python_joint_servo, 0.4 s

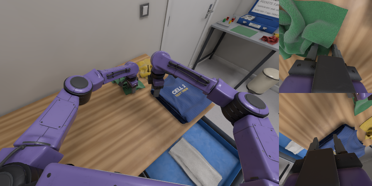R joints 83 16 99 78 -59 -117 -5, 543 -21 982, 0 0 -100, 97 25 0, 51. L joints 86 11 64 45 -56 -79 7, 655 144 840, 7 6 -100, -75 -65 -9, 48. Torso joints 779. Base. Head 8 52. Camera 125 10 1488, 61 8 -79, 14 -99 0
right.servo_j([1.451, 0.281, 1.722, 1.360, -1.026, -2.039, -0.080])
right.gripper.move(0.051)
left.servo_j([1.500, 0.187, 1.122, 0.780, -0.976, -1.387, 0.124])
left.gripper.move(0.048)
torso.move(0.779)
base.move(0.000, 0.000, 0.000)
head.move(0.139, 0.908)

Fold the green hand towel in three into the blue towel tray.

right.servo_j([1.451, 0.278, 1.722, 1.353, -1.027, -2.039, -0.083])
left.servo_j([1.478, 0.170, 1.122, 0.739, -0.975, -1.377, 0.100])
